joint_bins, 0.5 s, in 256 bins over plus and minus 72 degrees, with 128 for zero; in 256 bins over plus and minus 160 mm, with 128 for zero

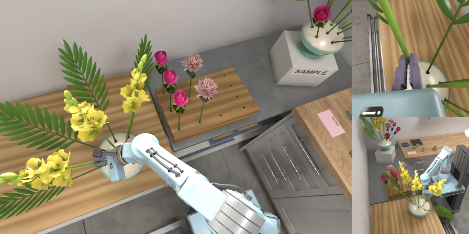R joints -59 27 -28 104 -65 -51 -117, 480 465 1049, 21 85 -48, 97 -12 23, 6. Torso joints 451. Base. Camera 269 315 1793, 34 -20 -92, -36 -93 7

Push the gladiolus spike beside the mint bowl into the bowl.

131 132 129 133 138 125 116 0 128 128 128 128
